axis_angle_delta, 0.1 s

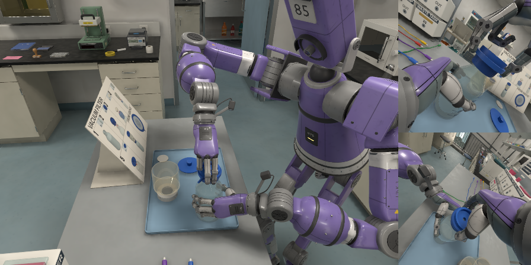R 464 -42 189, 0 1 -100, 55 83 1, 65, tips 14 7 124, 24 87 125, 6 87 126, -10 40 66. L 465 -48 93, 1 -94 -34, -100 -1 0, 77, tips 15 0 124, 21 -92 125, 4 -93 125, -13 -93 122. Base. Camera 819 422 712, -47 -69 -56, -82 57 0

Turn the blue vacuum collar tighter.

right position: 0.0 0.0 0.0; rotation: -0.05 0.64 -0.77 0.2; gripper: 4.9; thumb: 0.2 2.6 -0.4; index: -0.1 -1.3 -0.1; middle: 0.0 -1.1 -0.3; ring: 0.0 0.0 -0.3
left position: 0.0 0.0 0.0; rotation: -0.29 0.94 -0.18 0.1; gripper: 6.2; thumb: 0.0 -3.3 -0.2; index: -0.1 1.8 0.0; middle: 0.0 1.0 0.0; ring: 0.0 0.5 0.0
base: 0.0 0.0 0.0
